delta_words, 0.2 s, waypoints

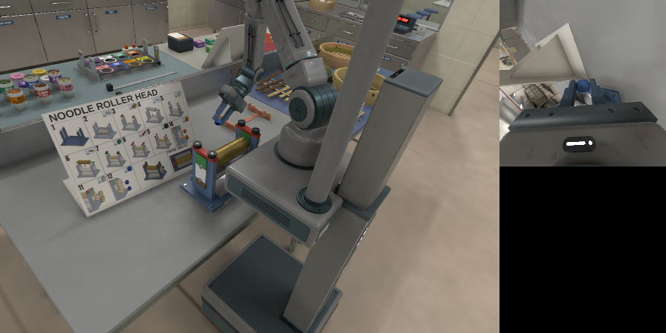R -45 605 1008, -49 67 -56, 65 71 28, 26. Base. Camera 717, 8 63 77, 99 -12 0

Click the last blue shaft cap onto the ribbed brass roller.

R right 62 up 4 near 11 tipnear 12 cw 12 tipright 9 close 26 B500500500
